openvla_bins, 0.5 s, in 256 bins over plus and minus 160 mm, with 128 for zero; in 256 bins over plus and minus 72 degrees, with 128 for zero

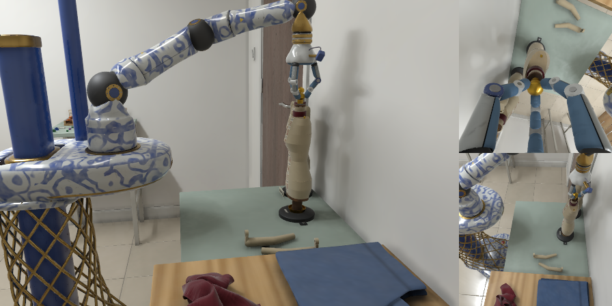R 219 -182 1154, 2 96 27, -100 0 9, 20, tips 0 -19 146, 16 9 146, -16 9 146. Base. Camera 533, -2 -97 -26

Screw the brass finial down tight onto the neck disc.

128 128 128 128 128 128 58 128 111 134 148 139 138 109 141 138 128 128 128
